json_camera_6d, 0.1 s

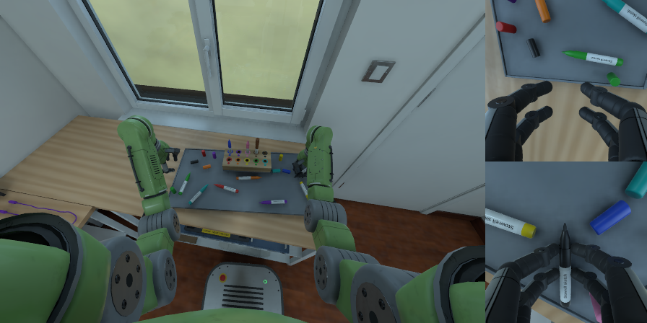R 298 54 843, 0 60 80, -57 -66 49, 12, tips 18 -15 147, 18 13 147, -18 13 147, -18 -16 148. L -324 11 740, 1 42 91, -7 90 -42, 34, tips 18 25 147, 18 -25 147, -18 -25 147, -18 26 147. Base. Camera 733, 0 -60 -80
{"right": {"position": [0.298, 0.054, 0.843], "rotation": [-0.822, 0.458, -0.339, -0.569, -0.657, 0.494], "gripper": 0.012, "thumb": [0.018, -0.015, 0.147], "index": [0.018, 0.013, 0.147], "middle": [-0.018, 0.013, 0.147], "ring": [-0.018, -0.016, 0.148]}, "left": {"position": [-0.324, 0.011, 0.740], "rotation": [0.998, 0.055, -0.040, -0.067, 0.904, -0.423], "gripper": 0.034, "thumb": [0.018, 0.025, 0.147], "index": [0.018, -0.025, 0.147], "middle": [-0.018, -0.025, 0.147], "ring": [-0.018, 0.026, 0.147]}, "base": [0.000, 0.000, 0.000]}

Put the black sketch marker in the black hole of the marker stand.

{"right": {"position": [0.298, 0.056, 0.845], "rotation": [-0.821, 0.458, -0.342, -0.571, -0.656, 0.494], "gripper": 0.000, "thumb": [0.018, -0.007, 0.144], "index": [0.018, 0.003, 0.143], "middle": [-0.018, 0.003, 0.143], "ring": [-0.018, -0.004, 0.144]}, "left": {"position": [-0.324, 0.011, 0.740], "rotation": [0.998, 0.056, -0.040, -0.067, 0.903, -0.424], "gripper": 0.034, "thumb": [0.018, 0.026, 0.147], "index": [0.018, -0.026, 0.147], "middle": [-0.018, -0.026, 0.147], "ring": [-0.018, 0.026, 0.147]}, "base": [0.000, 0.000, 0.000]}
